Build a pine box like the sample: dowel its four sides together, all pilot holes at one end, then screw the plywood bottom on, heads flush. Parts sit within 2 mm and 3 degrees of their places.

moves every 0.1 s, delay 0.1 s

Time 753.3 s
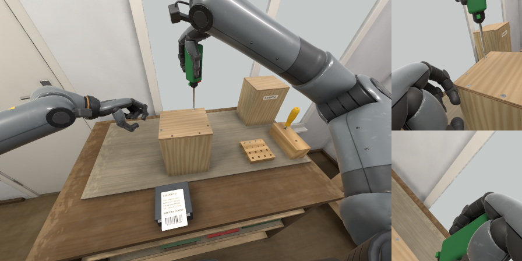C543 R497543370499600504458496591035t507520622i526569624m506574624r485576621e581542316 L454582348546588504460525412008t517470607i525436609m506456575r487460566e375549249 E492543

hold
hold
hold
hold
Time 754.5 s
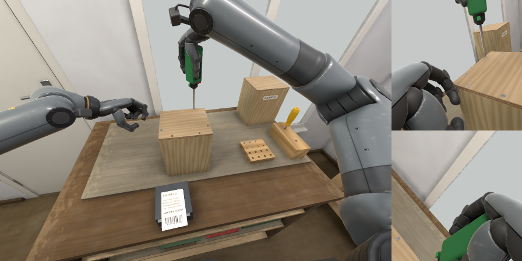C543 R497544370499600504458496590035t507520622i525568624m506574624r485576621e582542316 L454582348546588504460525412008t517470607i525436609m506456575r487460566e375549249 E492543

R500515503
R500515503
hold
R500515503
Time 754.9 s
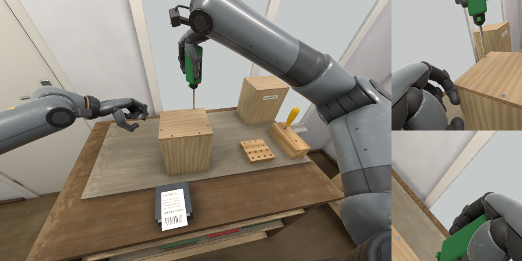C543 R497545370499600504458496590035t507520622i525568624m506574624r485576621e582543316 L454582348546588504460525412008t517470607i525436609m506456575r487460566e375549249 E492543

hold
R501515503
hold
R500515503
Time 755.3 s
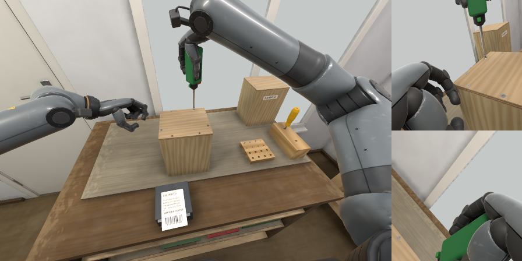C543 R497545370499600504457496590035t507520622i525568624m506574624r485576621e582543316 L454582348546588504460526412008t517470607i525436609m506456575r487460566e375549249 E492543

R500515503
R500515503
hold
R500516503
